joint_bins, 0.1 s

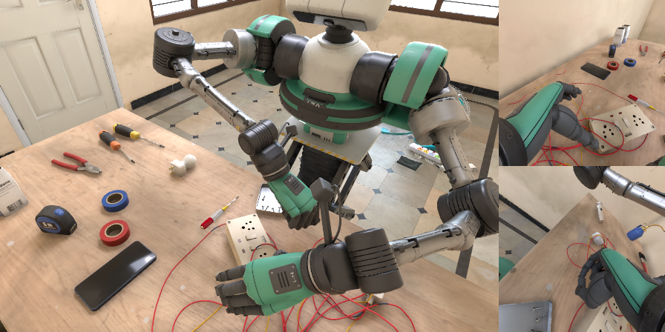R joints 109 21 -107 106 103 -38 -10, 385 118 45, 0 1 -100, 2 100 1, 0, tips 18 39 106, 19 53 107, 7 45 65, -10 42 58, -21 41 53. L joints 62 42 -40 84 93 -72 5, 566 131 97, -30 -48 -82, -85 53 0, 96, tips 15 11 123, 21 -106 124, 4 -106 125, -12 -106 122, -28 -104 103. Torso joints 238. Camera 804 295 562, -62 -47 -63, -61 79 1

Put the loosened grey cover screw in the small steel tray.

137 133 120 141 111 134 158 0 128 128 128 128 128 128 128 128 128 128 128 128 128 128 128 123 131 128 139 126 131 134 255 128 128 128 128 128 128 128 128 128 128 128 128 128 128 128 128
